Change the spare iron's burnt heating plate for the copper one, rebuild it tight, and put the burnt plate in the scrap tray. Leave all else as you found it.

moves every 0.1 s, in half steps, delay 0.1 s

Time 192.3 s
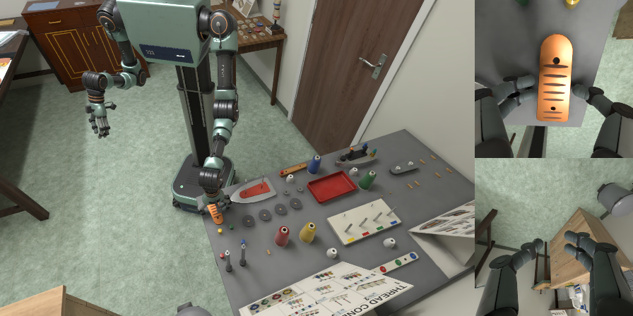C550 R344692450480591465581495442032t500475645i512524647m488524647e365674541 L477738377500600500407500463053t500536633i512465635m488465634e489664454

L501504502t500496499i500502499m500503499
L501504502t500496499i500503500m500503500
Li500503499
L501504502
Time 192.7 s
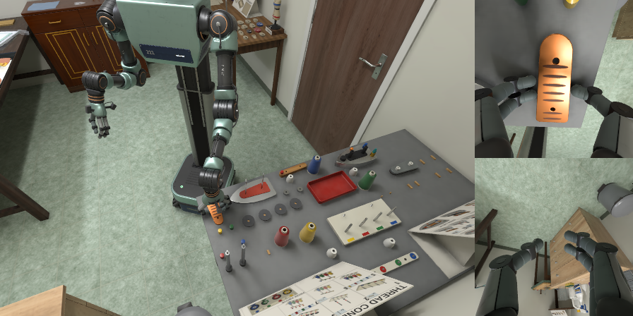C550 R344692450480591465581495442032t500475645i512524647m488524647e365674541 L477738377500600500407500463048t500533632i512467633m488468633e489663454

Lt500498499m500502499
hold
Li500501499
Lt500496499i500502499m500503499
Lt500490497i500507498m500508498
Lt500484494i500511496m500513496
hold
Lt500482492i500514494m500517494
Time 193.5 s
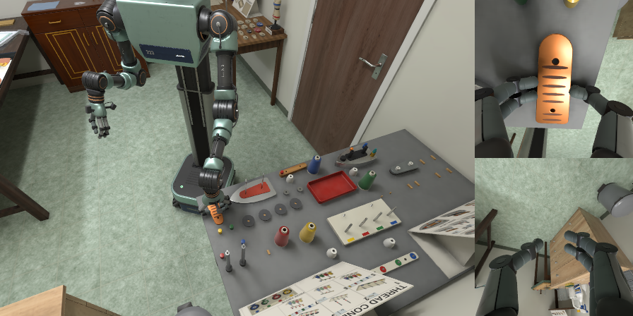C550 R344692450480591465581495442032t500475645i512524647m488524647e365674541 L477739377501600500407500463042t500530630i512471631m488470631e489663454

hold
Li500514495
Lm500516494
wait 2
L501482502
L502462503
L505432502500506500500
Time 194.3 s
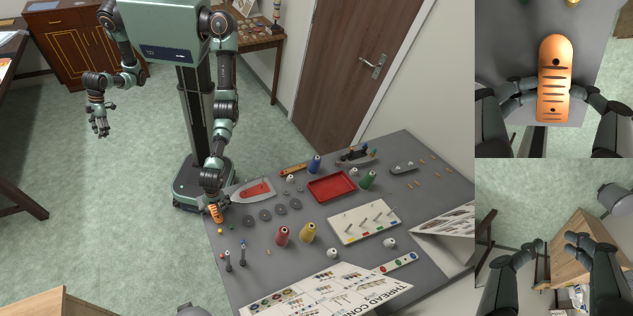C550 R344692450480591465581495442032t500475645i512524647m488524647e365674541 L478737377500600500407500463042t500530630i512472630m488470631e489664454

L513410502500514500500
L531406503500534500500
L551412506500554500500
L561422507501564502500
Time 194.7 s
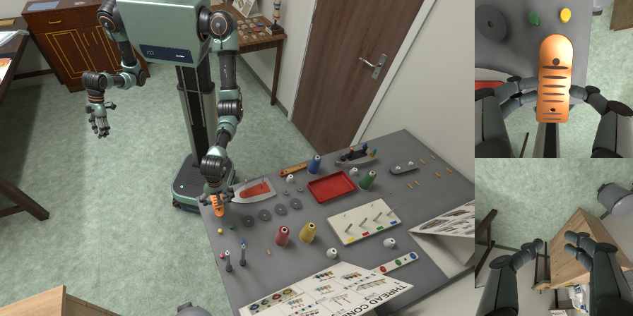C550 R344692450480591465581495442032t500475645i512524647m488524647e365674541 L483719377501600500402501481042t500530631i512472630m488470631e494664456

L563428506501568502500
L563436506502570499500
L561448507502568499500
L564462508500568500500
